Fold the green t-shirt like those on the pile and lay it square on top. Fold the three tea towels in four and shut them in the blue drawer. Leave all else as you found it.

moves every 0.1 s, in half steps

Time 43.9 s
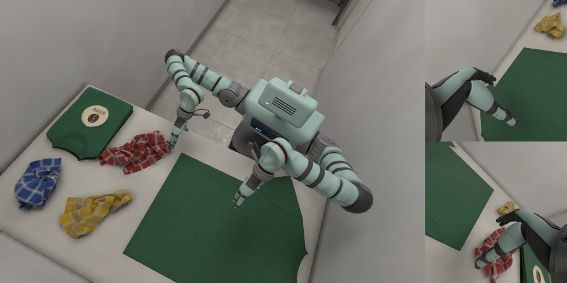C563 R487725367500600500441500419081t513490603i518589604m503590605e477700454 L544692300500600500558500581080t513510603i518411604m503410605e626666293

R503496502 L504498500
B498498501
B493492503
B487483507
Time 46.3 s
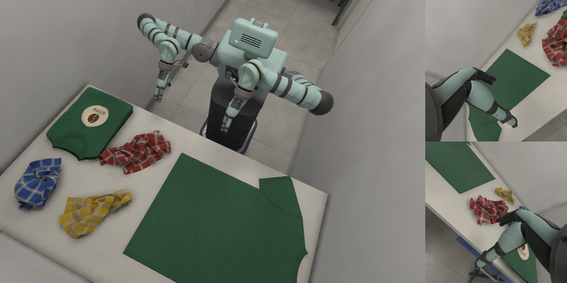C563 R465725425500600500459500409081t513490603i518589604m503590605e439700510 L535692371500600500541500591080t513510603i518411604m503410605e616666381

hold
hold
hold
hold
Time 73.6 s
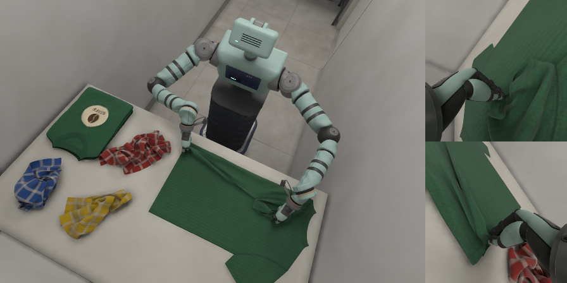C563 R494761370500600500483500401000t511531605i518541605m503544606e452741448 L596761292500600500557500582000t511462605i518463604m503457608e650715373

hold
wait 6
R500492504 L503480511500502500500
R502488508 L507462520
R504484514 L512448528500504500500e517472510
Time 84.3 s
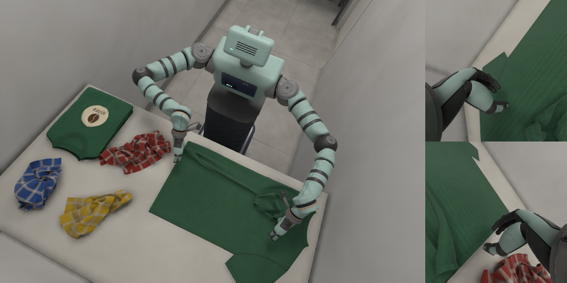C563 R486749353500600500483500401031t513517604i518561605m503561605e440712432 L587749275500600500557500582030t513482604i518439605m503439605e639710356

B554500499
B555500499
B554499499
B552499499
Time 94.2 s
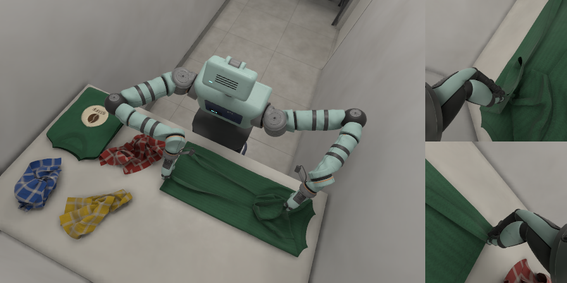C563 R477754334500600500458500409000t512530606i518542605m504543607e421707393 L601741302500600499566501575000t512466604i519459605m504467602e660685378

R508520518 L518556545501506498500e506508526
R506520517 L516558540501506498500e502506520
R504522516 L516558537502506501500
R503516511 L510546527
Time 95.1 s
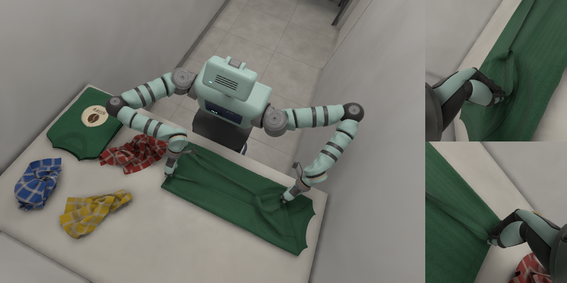C563 R479761338500600500458501409000t512530606i518542605m504543607e421711393 L606759313500600500570500571000t512466604i519459605m504467602e661687385

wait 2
Rt506539477i497476486m501486491 Lt506467480i495525485m501505497
Rt503524488i499490494m500497495 Lt503481490i498511494m499494501
R499496502t501499498i500509500m500512500 Lt501504499i500491500m498479504
Rt500486499i500519500m501514499 Lt501517501i500481501m498472505
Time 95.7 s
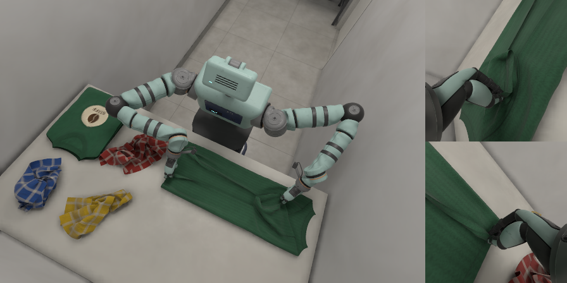C563 R479761338500600500458501409003t513532604i519546605m503550605e421711393 L606759313500600500570500571000t511466603i517454605m503457603e661687385

Rt500483500i498520500m500516500 Lt502521501i501480500m499480503
Li500484499m501486500
Rt500494500i500505500m500505500 Lt500506500i500494499m501495499
Rt500499500 Li500499500
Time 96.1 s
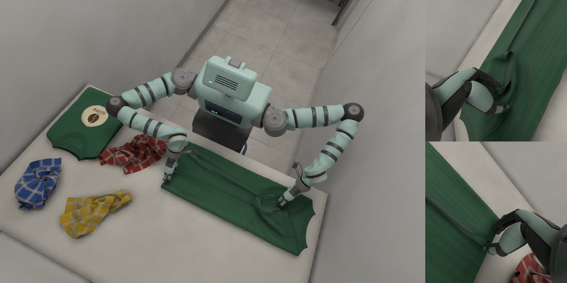C563 R479761338500600500458501409034t513516604i518563605m503562605e421711393 L606759313500600500570500571033t513484604i518437605m503439605e661687385

Ri500498500 Li500502500
Ri500499500
Li500501500
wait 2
R501496503 L499494502
R501492503 L499490502
R498482503 L501482503
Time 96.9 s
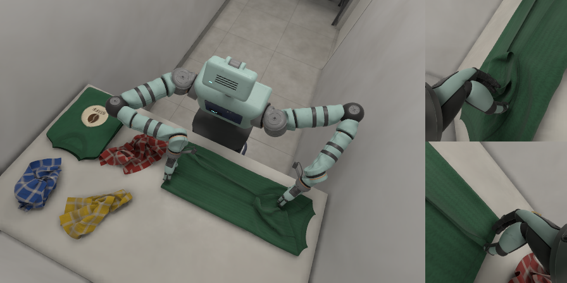C563 R479761338500600500458501409033t513517604i518562605m504562605e421711393 L606758313500600500570500571032t513483604i518438605m503439605e661687385

R498472503 L501472503
R501462503 L501462503
R501454503 L501454503
R499452502499500502500 L499452502
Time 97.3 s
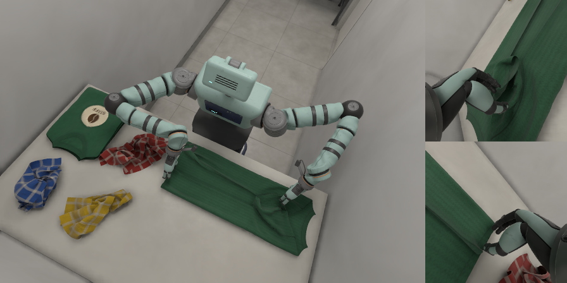C563 R479753338500600500459500409033t513517604i518562605m504562605e421705393 L606751313500600500570500571032t513483604i518438605m503439605e661687388

R499456502 L498456503
R499468502 L498466503
R499480502 L499478502
hold
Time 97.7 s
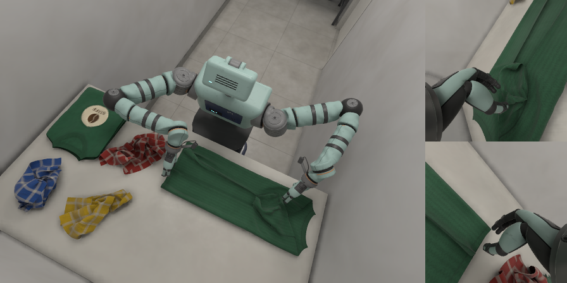C563 R479747338500600500458500409033t513517604i518562605m504562605e422701394 L606744313500600500570500571032t513483604i518438605m503439605e661686390

R500496504
hold
hold
hold
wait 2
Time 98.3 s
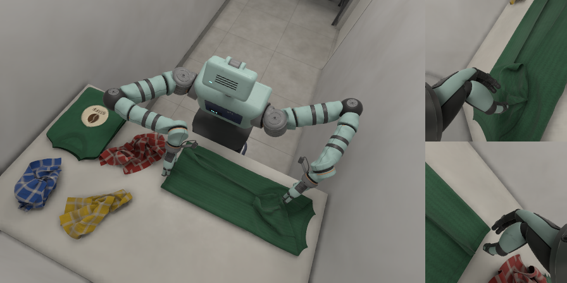C563 R479746338500600500458500409033t513517604i518562605m504562605e422700394 L606744313500600500570500571032t513483604i518438605m503439605e661686390

R500498500
hold
hold
R493496492500498500500t500501500i500499500m500499500 L483494486500498500500t500499500i500501500m500501500
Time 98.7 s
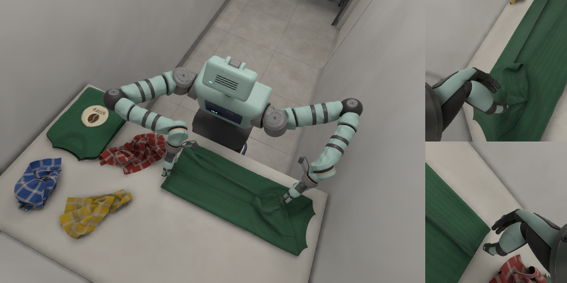C563 R479746338500600500459500409033t513517604i518562605m504562605e422701394 L606744312500600500570500571032t513483604i518438605m503439605e661686390

R487496479500496500500t500504500i500497500 L462492469t500495500i500503500e500496440
R483496465498496499500t500501500i500499500m500499500 L444492456500496500500t500499500i500501500e497498417
R480494458498494499500 L431492448t501494499i500504499m500502500e492500403
R478494457500494500500 L424492447497496501500t500501500i500499500m501500500e484506396
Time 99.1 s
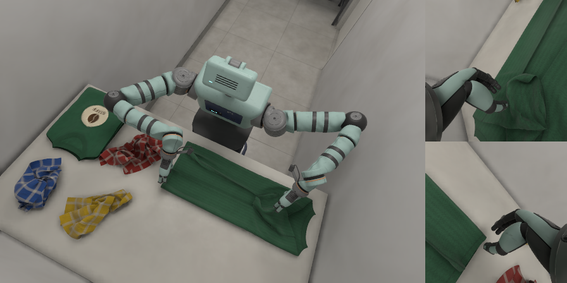C563 R475746329500600500462500407030t513518604i518560605m504561605e421704394 L593743302501600501569499573026t513479604i518441605m503440605e660685373

R478496455500494500500 L423494453497496501500e478516397
R478496455498492499500 L420492458499496502500
R478496455497492501500 L416492461499494502500m500499500
R477496452497494501500 L413494466497494501500
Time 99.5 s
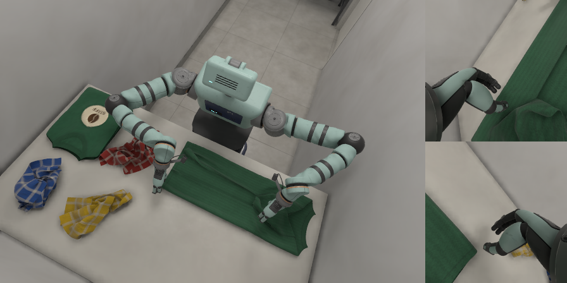C563 R470746318500600500467500405030t513518604i518561605m504561605e422707392 L575742292500600501566499575029t513481604i518439605m504439605e654690352

R476496449498492499500 L411496474497494501500
R474496448500490500500 L410496485498494499500
R472496449500492500500 L408496495498492499500
R472498452497492501500 L407498502499490502500
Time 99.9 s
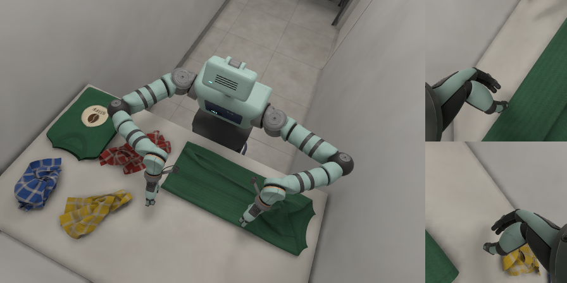C563 R464746306500600501474501404030t513518604i518561605m504561605e424710389 L555742289501600500561499579029t513481604i518439605m504439605e642696333

R472498456497490501500 L406500506499488502500
R470500460498490499500 L409504510499488502500
R467502460498490499500 L410504512497488501500e414510446
R468502463497492501500 L409506517497488501500e410506452
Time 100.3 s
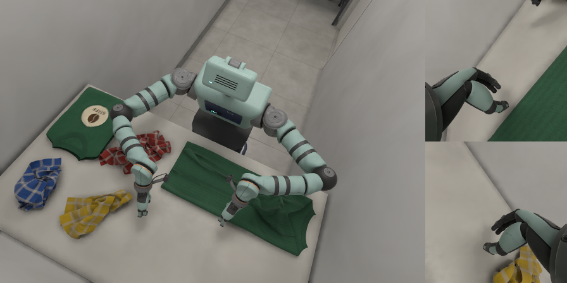C563 R457746296500600500481501402030t513518604i518561605m504561605e427713386 L534744291500600500554500584029t513481604i518439605m504439605e624699319

R466500467499492502500 L409508521500488500500e404508458
R467502469499492502500 L411508522500490500500e402508466
R469502470497492501500 L413508526499490502500e406504476
R470502471498492499500 L413510531499490502500
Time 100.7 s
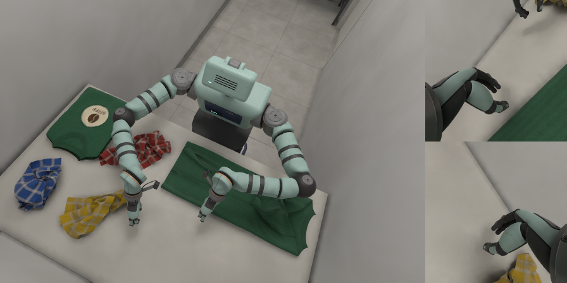C563 R449748289500600500487500401030t513518604i518561605m504561605e429715383 L514746295500600500546500589029t513481604i518439605m504439605e603700312

R471502474500492500500 L419510532499490502500
R477500480499494502500 L438506527
R485498489 L461502519500496500500
R497498498 L482498511
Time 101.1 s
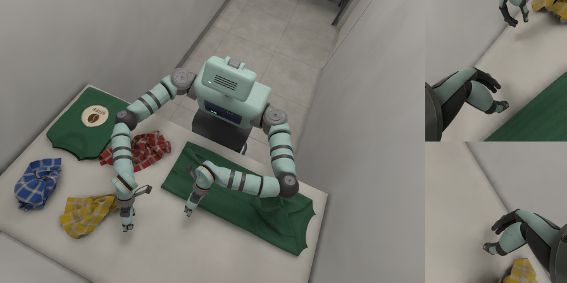C563 R445748285500600500491500400030t513518604i518561605m504561605e432716380 L502748300501600500542500591029t513481604i518439605m504439605e587700311

L497498505
hold
R502496501
hold
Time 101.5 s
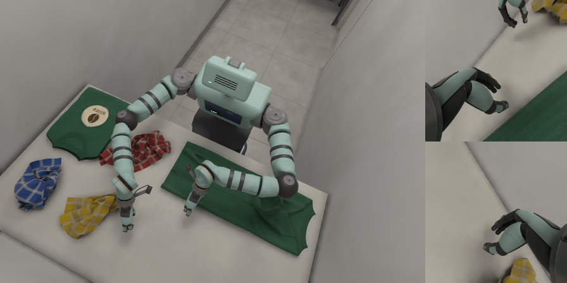C563 R445749285500600500491500400030t513518604i518561605m504561605e432716380 L502748300500600500542500591029t513481604i518439605m504439605e586700311

R501496503
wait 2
R502496504
R503496502 L503498502
R503496502500498500500
hold
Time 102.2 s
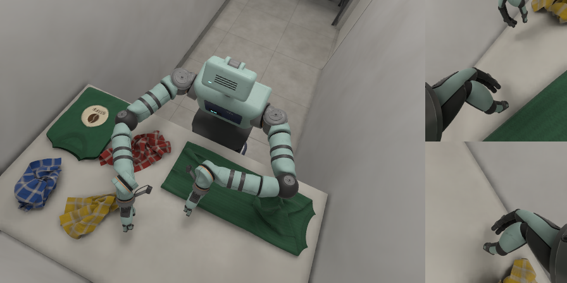C563 R445748285500600500491500400030t513518604i518561605m504561605e432716380 L502748300500600500542500591029t513481604i518439605m504439605e587700311

hold
R501496503
B500500505
B500501515
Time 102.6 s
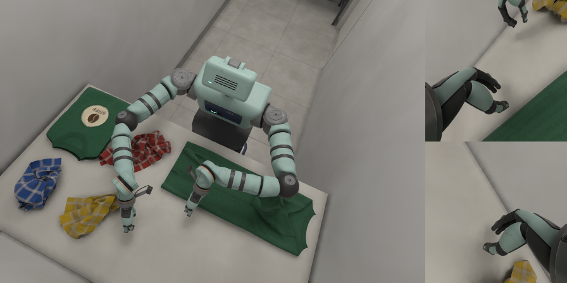C563 R447748284500600500493500400030t513518604i518561605m504561605e432716379 L504748300501600500541500591029t513481604i518439605m504439605e587700311

B500502526
B499502536
B499503545
L503496502 B499504554
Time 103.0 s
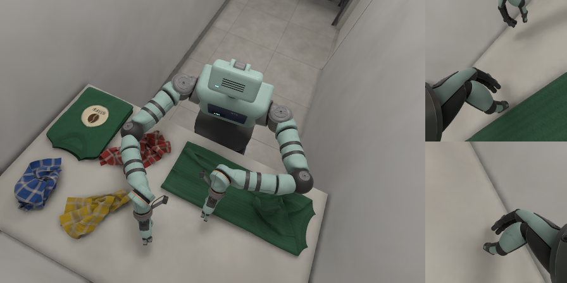C563 R467748272500600500505500400030t513518604i518561605m504561605e440716367 L522748295500600500530500595029t513481604i518439605m504439605e601700316

B499504561
B498504567
B498504573
B499505576
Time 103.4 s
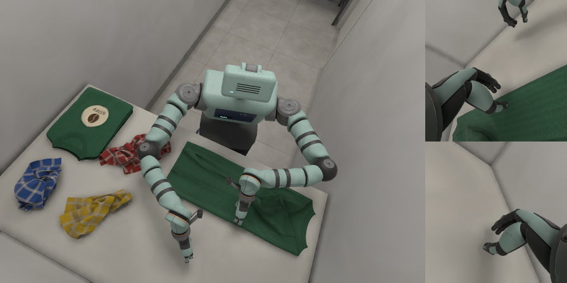C563 R506748258500600500526500403030t513518604i518561605m504561605e459716346 L555748292500600500509500600029t513481604i518439605m504439605e627700329

B499505578
B498505578
B498505577
B498505574
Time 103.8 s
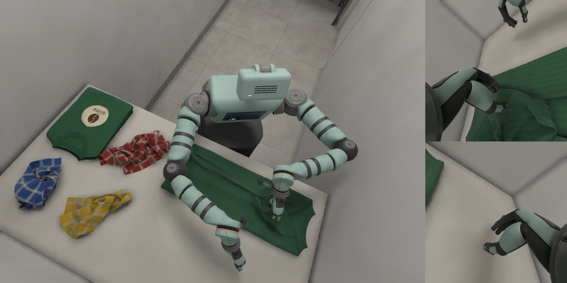C563 R552748253500600500548500412030t513518604i518561605m504561605e485716327 L591748297500600500485500599029t513481604i518439605m504439605e653700350

B499504570
B499504565
B499504558
B499503550
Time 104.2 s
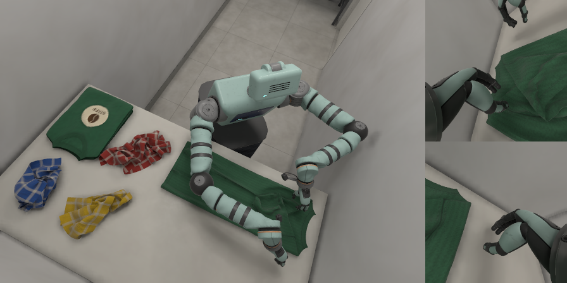C563 R589748256500600500564500423030t513518604i518561605m504561605e511716316 L619749308500600500467500594029t513481604i518439605m504439605e670700372

B499502542
B499502532
B499502521
B500501511
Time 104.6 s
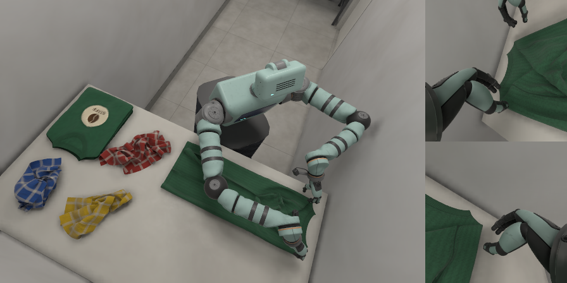C563 R606748261500600500570500429030t513518604i518561605m504561605e524716312 L631748314500600500459500591029t513481604i518439605m504439605e677700385

hold
hold
hold
hold
